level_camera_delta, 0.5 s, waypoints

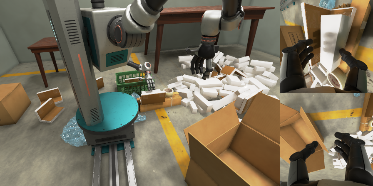R 291 315 651, 0 100 0, -17 0 98, 46, tips 0 -33 145, 23 31 147, 0 31 147, -23 31 147. L 77 704 1138, 13 69 -71, -13 72 68, 72, tips 0 46 145, 23 -44 146, 0 -44 147, -23 -44 147. Base. Camera 888, -2 54 84, 100 3 0

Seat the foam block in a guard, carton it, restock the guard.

R500500500500500500499t500500500i500500500m500500500r500500500 L504500480500500500501t500501500m500500500r500500500 B500500500
